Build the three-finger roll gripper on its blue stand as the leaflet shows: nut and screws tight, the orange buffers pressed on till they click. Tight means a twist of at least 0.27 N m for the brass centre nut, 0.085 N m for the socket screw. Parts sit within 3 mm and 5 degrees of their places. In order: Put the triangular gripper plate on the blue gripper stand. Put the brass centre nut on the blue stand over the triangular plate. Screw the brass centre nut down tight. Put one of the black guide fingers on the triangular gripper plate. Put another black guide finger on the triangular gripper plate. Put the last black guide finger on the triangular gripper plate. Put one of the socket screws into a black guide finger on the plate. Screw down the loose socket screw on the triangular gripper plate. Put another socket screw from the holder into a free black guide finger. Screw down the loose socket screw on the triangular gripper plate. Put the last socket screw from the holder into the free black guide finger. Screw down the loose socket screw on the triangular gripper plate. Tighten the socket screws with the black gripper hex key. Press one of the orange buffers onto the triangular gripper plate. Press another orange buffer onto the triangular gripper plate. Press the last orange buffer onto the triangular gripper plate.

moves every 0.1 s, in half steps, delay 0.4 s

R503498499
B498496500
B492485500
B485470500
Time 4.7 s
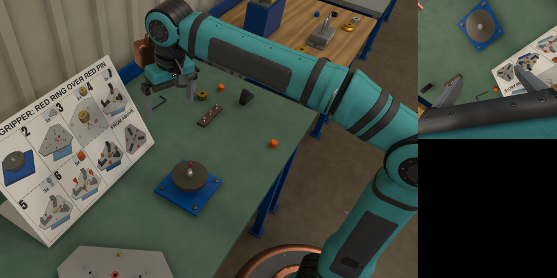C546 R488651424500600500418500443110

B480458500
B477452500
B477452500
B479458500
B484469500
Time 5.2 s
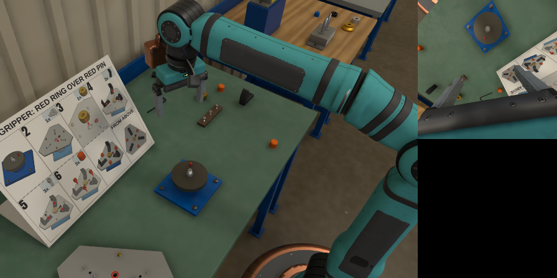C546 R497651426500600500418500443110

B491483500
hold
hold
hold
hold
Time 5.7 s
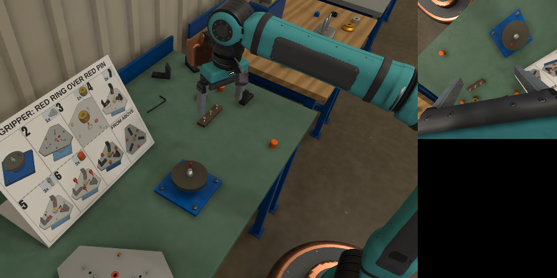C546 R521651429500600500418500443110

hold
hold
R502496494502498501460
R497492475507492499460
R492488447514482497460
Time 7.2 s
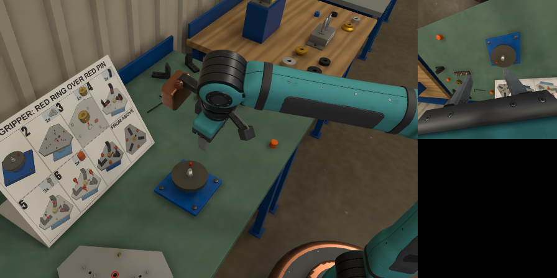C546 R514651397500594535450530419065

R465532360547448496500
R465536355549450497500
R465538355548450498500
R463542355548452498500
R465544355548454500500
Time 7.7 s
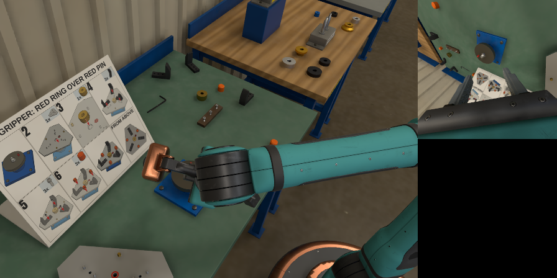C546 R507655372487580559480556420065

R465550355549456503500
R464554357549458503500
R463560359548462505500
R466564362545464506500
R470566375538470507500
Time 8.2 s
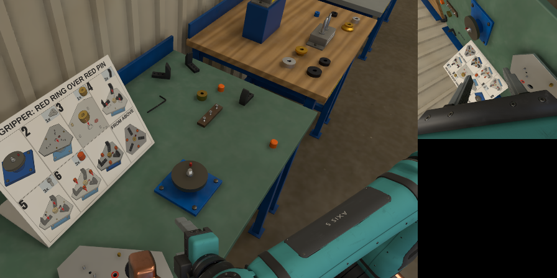C546 R498665337460552576509584447065

R475566392532474507500
R483564426522482505500
R490558457514490502500
R497536481
hold
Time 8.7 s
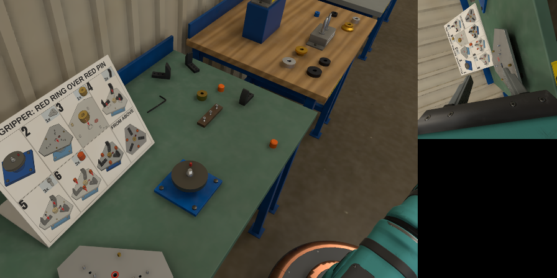C546 R491678307438524574515597481065

hold
R502500501
hold
R498502506
R482516527499498502500
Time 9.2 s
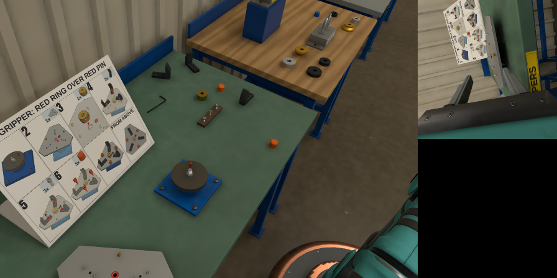C546 R489687299433517572515598491065

R462530549
R450534564
R445528564
R453514556
R460506544500498500500
R471498533
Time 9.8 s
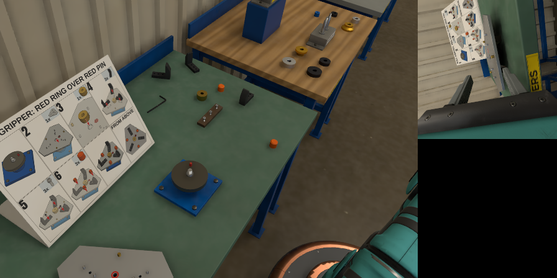C546 R486690303432517572514599490065

R479498524
R490496513
hold
hold
R502498501500500500460
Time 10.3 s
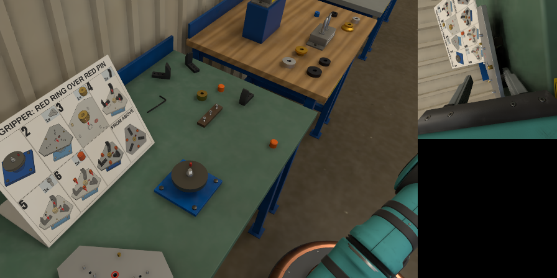C546 R475694314432517571514599491065

R502498501500500500460
R502498501500500500460
R502496501500500500460
R502496501500500500476
hold
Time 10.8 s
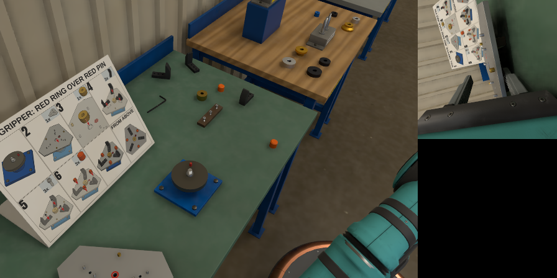C546 R474694316432517571514599491064

R503494499499500502500
R503482499502500505500
R503466499506500511500
R502452501510500517500
R502448501513500521500
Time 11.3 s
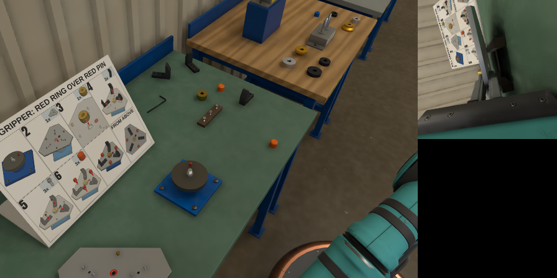C546 R474694316432516571514599491008

R503450499514500519500
R503452499512500518500
R504464500
hold
R503490499506500507500
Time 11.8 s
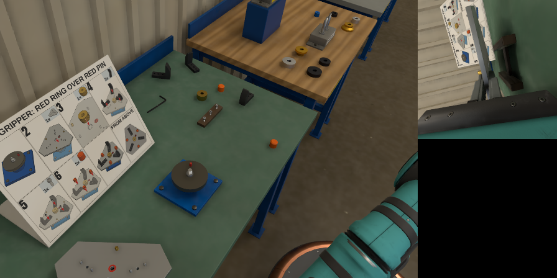C546 R473689316431510571508600494008

hold
hold
hold
R515482521505502504500
R527472544
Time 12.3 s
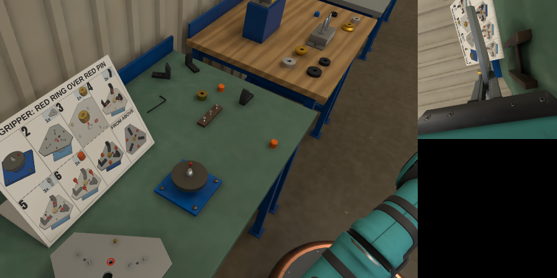C546 R474683316430502572501600498008

R542458571
R550454588505500504500
R555452597
R558454600
R558456600
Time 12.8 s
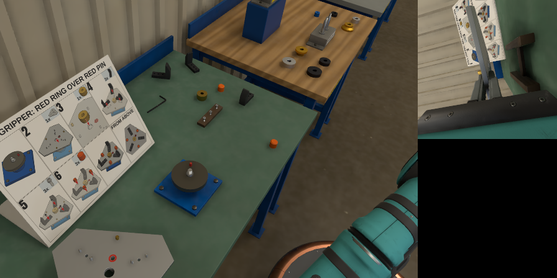C546 R474683318431501572501600499008

R559460603504502506500
R559464603
R561470603
R560474605
R562482606
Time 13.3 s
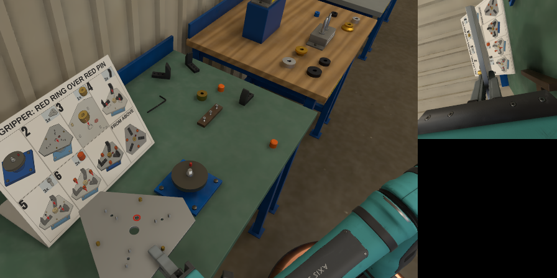C546 R486673340430501572500600500008

R560492605
R560502605505502504500
R559516603
R557530597
R550542583
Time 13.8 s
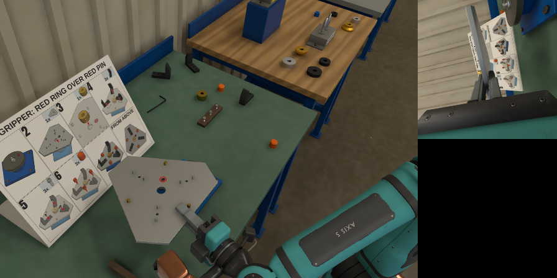C546 R498668363431500572500600500008

R539548568
R527548546
R515544526
R509528510
hold
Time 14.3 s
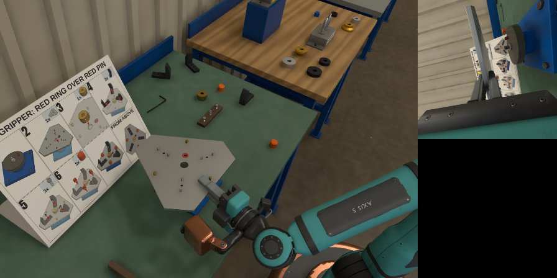C546 R510673385431499572499600500008

hold
hold
R501494498505500504500
hold
hold
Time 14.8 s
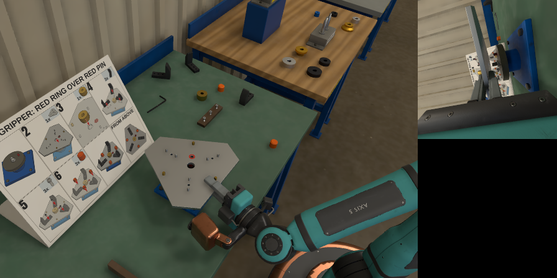C546 R514683392431499573499600500008

R501498498505498504500
R500500500
R500502500
R500502500
R501504498
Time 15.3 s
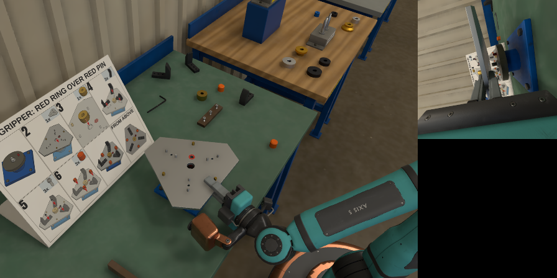C546 R513683391431499573499600501008

R501504498
R503506499
R503504499
R503506499
R503506499
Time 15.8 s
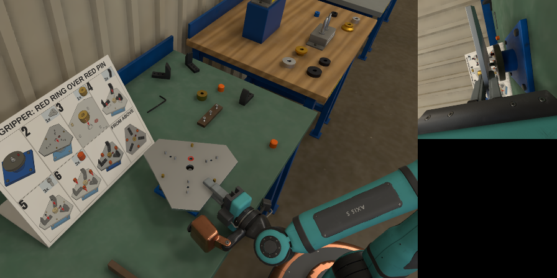C546 R513685391431499572499600501008

R502506501
R502506501
R502506501
R501508498503498503500
R503506499
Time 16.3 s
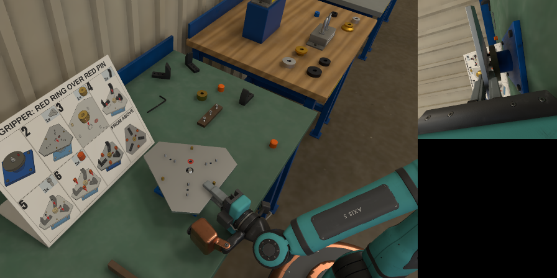C546 R513688391430499572499600501008

R501504498
hold
R501496498
hold
hold
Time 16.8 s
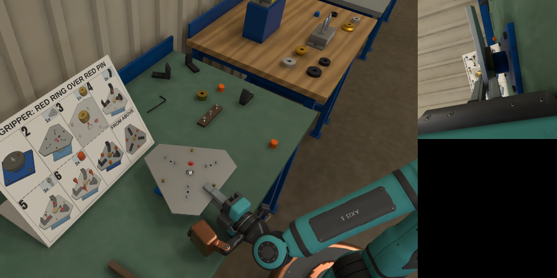C546 R513690391430498572498600501008

hold
hold
hold
R503496499503500503500
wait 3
R501498498500500500528
hold
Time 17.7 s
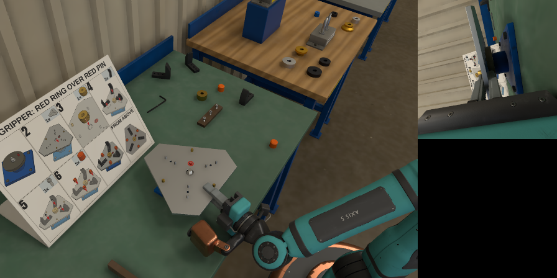C546 R513690391430498572498600501008

hold
hold
hold
hold
hold
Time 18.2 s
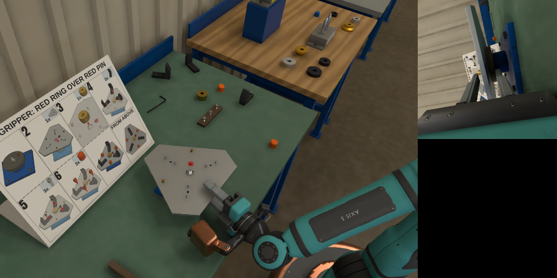C546 R513690391430498572498600501036

hold
R504496500499500497500
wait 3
R523498477
R545492460
R572470463496500498500
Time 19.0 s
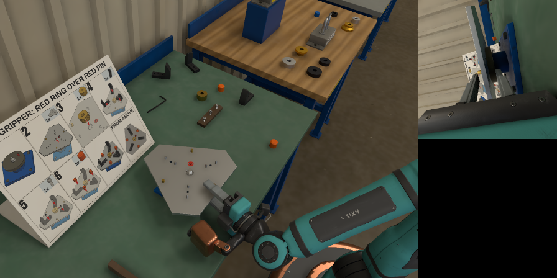C546 R513690391430498572499600501036

R590446487493504495520
R602430530489508489500
R608428564484510482500
R599434589481512479500
R590442596477512477500
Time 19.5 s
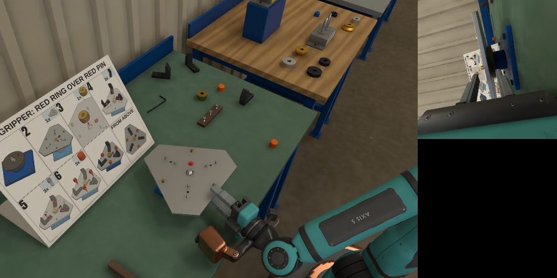C546 R519688387430499572500600501036

R575452596477514477500
R559462594475514477500
R547470591474514478500
R539474590476514479500
R532480589475514481500
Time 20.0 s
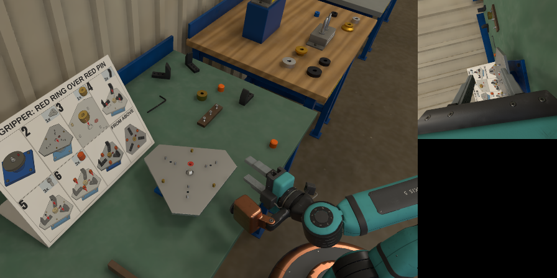C546 R541674400437516576512599489056

R526486589474514480500
R521490589474514480500
R515492593472514480500
R507496603468516478500
R502500609464518476500
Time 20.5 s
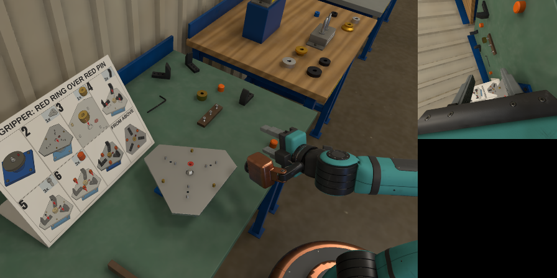C546 R551668418448538576524593471056

R493508621461518475500
R485514630454520475500
R471522637452522476500
R459528635451522477500
R449532628452520480500
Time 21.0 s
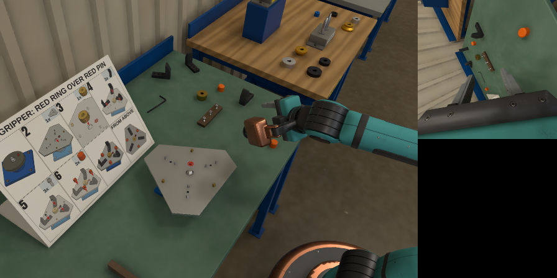C546 R555666441464563569534577447056

R437536619453518483500
R430538612454516485500
R416544604457516489500
R404548596458516491500
R390554588462514493500
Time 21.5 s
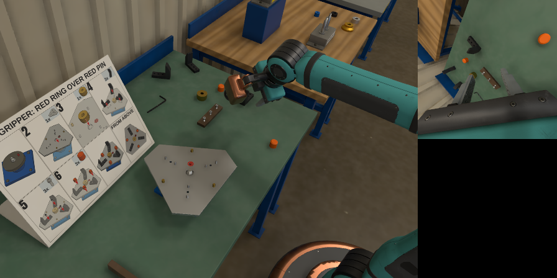C546 R550670467484586548535551421056

R380558580466512494500
R387560563473510497500
R404560544479508498500
R436558523
R468558510496502500500
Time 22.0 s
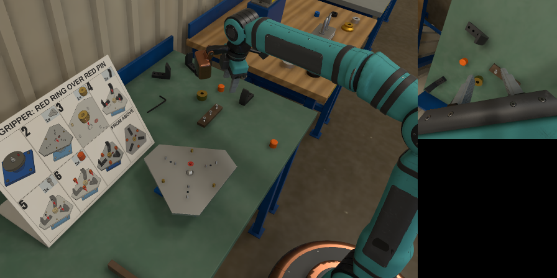C546 R532679490497598517528518406056

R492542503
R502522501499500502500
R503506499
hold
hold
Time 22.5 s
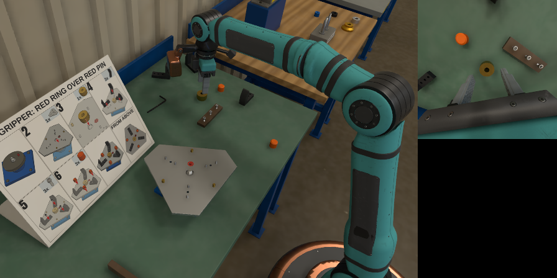C546 R510694502501600500522500402056

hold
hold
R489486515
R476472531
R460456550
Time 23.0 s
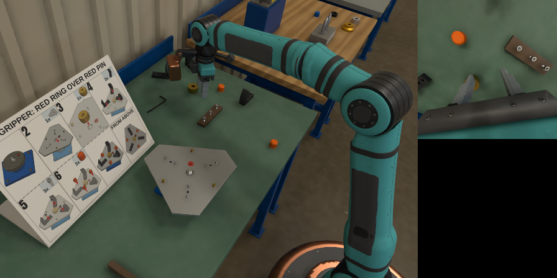C546 R510697502500600500522500402056

R451452560
R455476555
R465508542
R482534523
R494540508
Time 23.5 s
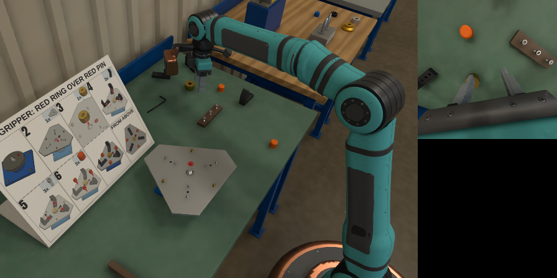C546 R507694506500600500522500402056

R500528500
R503514499
hold
hold
hold
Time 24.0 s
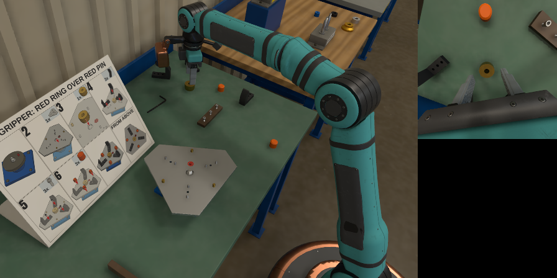C546 R500695515500600500522500402056

R499506502500502500500
R497516501
R497526501
R500526500
R500524500
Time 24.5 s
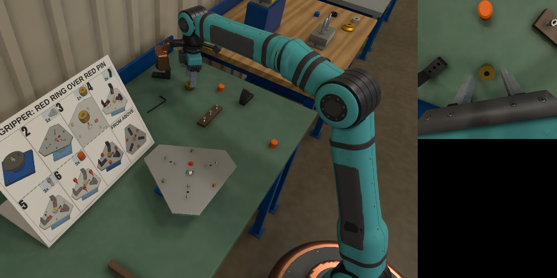C546 R500697515500600500522500402056

R503520499
R501512498502500501500
R503504499
hold
hold
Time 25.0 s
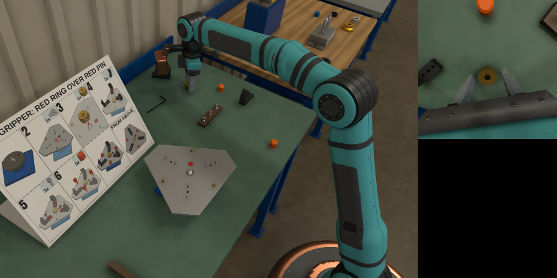C546 R499702515500600500521500402056

R503498499500500500460
R501498498500500500460
R501498498500500500460
R501498498500500500490
R503496499500500500490
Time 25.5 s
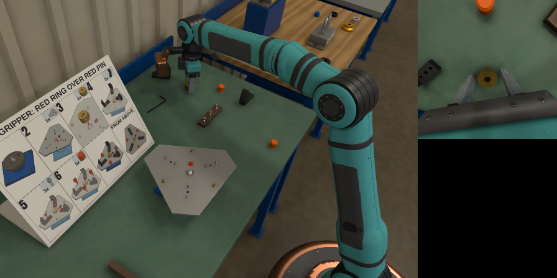C546 R499704515500600500521500402053

R503486499500500500490
R503472499
R503454499
R502444501
R500454500
hold
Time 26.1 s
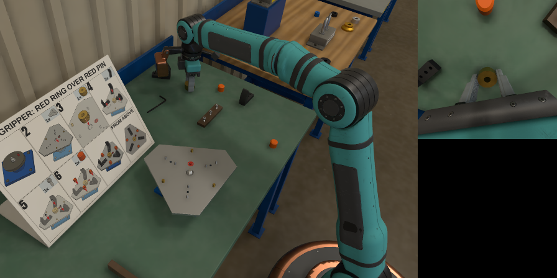C546 R499704515500600500521500402037

hold
R503496499
hold
hold
hold
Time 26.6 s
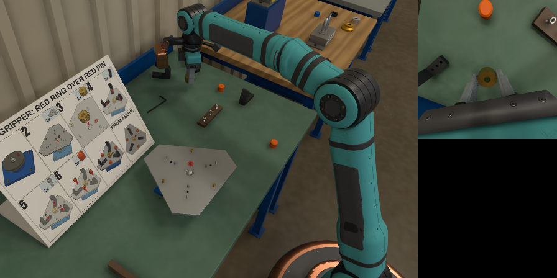C546 R499696515500600500521500402037

R502486475500486500500
R503476447500470500500
R505458409500450500500
R507446384500434500500
R506440366500422500500
R507438358498414499500
R506438355498410499500
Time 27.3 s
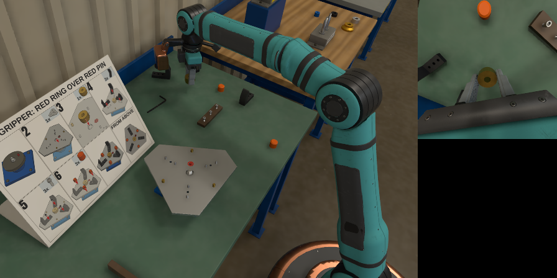C546 R499695513500600500525500403037

R507438353498408499500
R505438353498406499500
R506442351498406499500
R506446349498404499500
R506450349498404499500
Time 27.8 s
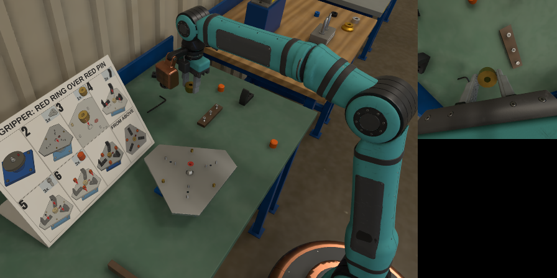C546 R500683484500600501576500435037

R507458347498402499500
R508466345498402499500
R509478343498402499500
R509490343498402499500
R506512349498408499500
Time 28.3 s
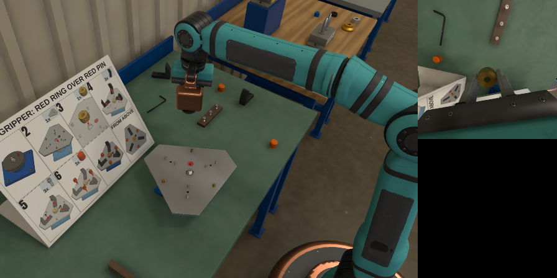C546 R501672455500600501600500495037

R506532362498416499500
R506550392497436501500
R505560426497458501500
R504560460497478501500
R502554484
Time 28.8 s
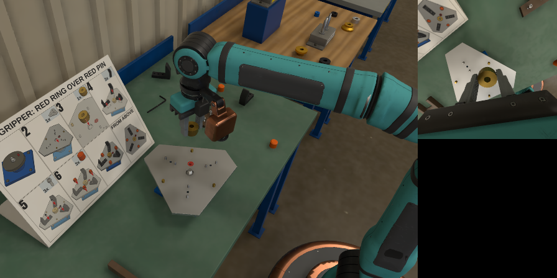C546 R502668418500600501572499569037

R502532494
R503514499500500500500
hold
hold
hold
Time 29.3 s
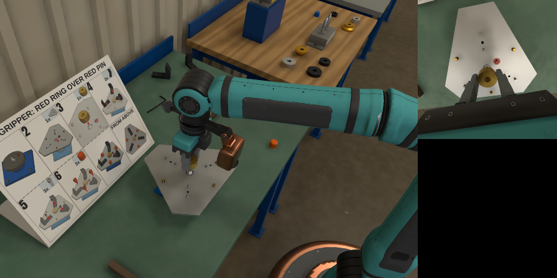C546 R503680402500600500547500588037

R503496499
R503498499
R503502497
R503506497
R503506499
R504508500
R504508500
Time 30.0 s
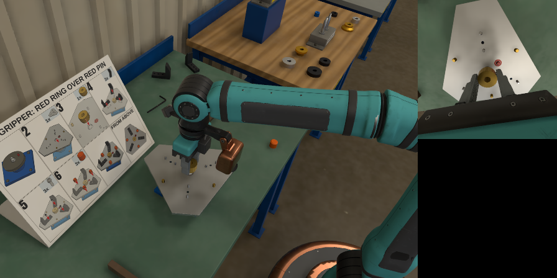C546 R503683402500600500547500588037

R503508499
R503508499
hold
R503496499
hold
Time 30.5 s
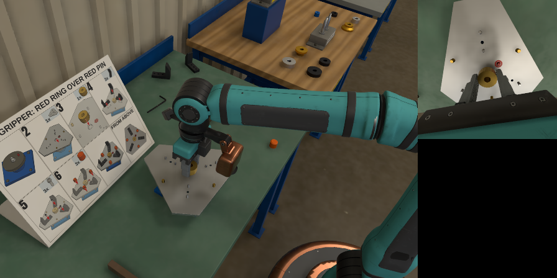C546 R503685402500600500547500588037

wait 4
R503496499500546500500
R502496496500592500500
R503496497500626500500
R503496499500634500500
R503496499500638500500
R503496499500638500500
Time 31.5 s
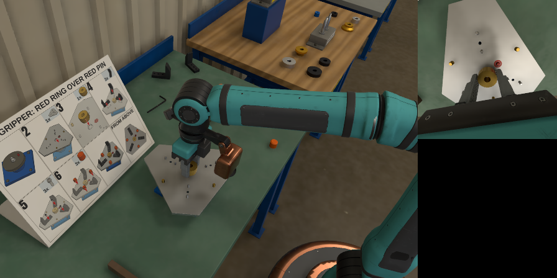C546 R503686402500600500559500581037

R503496499500638500500
R503496499500636500500
R503496497500636500500
R503496497500636500500
R503496497500638500500
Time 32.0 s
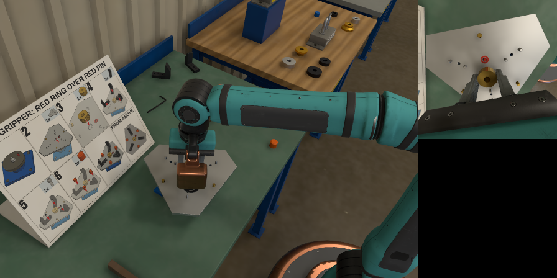C546 R503686402500600500600500491037

R503496497500638500500
R503496497500636500500
R503496497500636500500
R503498497500636500500
R503498497500638500500
